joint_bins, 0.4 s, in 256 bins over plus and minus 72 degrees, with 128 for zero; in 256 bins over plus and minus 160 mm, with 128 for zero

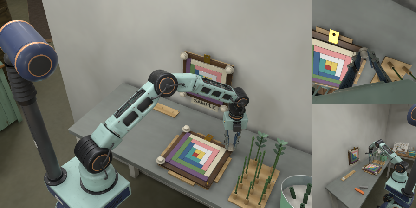R joints 8 56 -26 68 24 61 -81, 610 -240 57, 0 0 -100, 71 -70 0, 26. Torso joints 379. Base. Camera -365 -722 1205, 54 53 -65, 68 -73 -3

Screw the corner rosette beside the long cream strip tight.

120 133 111 128 144 132 205 32 129 128 128 128
